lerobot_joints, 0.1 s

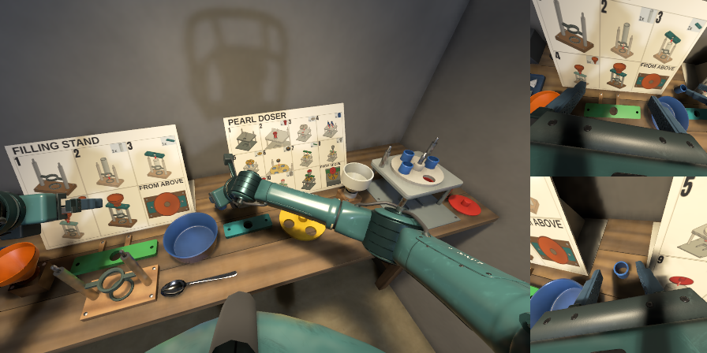R joints 54 8 -73 74 -151 50 36, 592 79 83, 59 39 -70, 55 -84 -1, 60. L joints -2 51 14 129 -138 81 25, 451 382 225, 70 4 -71, 5 -100 -1, 110. Torso joints 444. Base. Camera 113 -8 579, 74 -7 -67, -10 -99 0
{"right_j1.pos": 54.3, "right_j2.pos": 8.4, "right_j3.pos": -72.9, "right_j4.pos": 73.9, "right_j5.pos": -151.4, "right_j6.pos": 49.9, "right_j7.pos": 36.3, "right_grip.pos": 54, "left_j1.pos": -1.9, "left_j2.pos": 50.9, "left_j3.pos": 13.5, "left_j4.pos": 129.4, "left_j5.pos": -137.9, "left_j6.pos": 81.1, "left_j7.pos": 24.7, "left_grip.pos": 100, "t1.pos": 444.2, "forward.pos": 0.0, "left.pos": 0.0, "turn_left.pos": 0.0}

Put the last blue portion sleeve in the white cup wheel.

{"right_j1.pos": 54.2, "right_j2.pos": 8.4, "right_j3.pos": -72.9, "right_j4.pos": 73.8, "right_j5.pos": -151.5, "right_j6.pos": 49.8, "right_j7.pos": 36.3, "right_grip.pos": 51, "left_j1.pos": -1.9, "left_j2.pos": 50.9, "left_j3.pos": 13.5, "left_j4.pos": 129.4, "left_j5.pos": -137.9, "left_j6.pos": 81.1, "left_j7.pos": 24.7, "left_grip.pos": 100, "t1.pos": 444.2, "forward.pos": 0.1, "left.pos": -0.2, "turn_left.pos": 0.0}
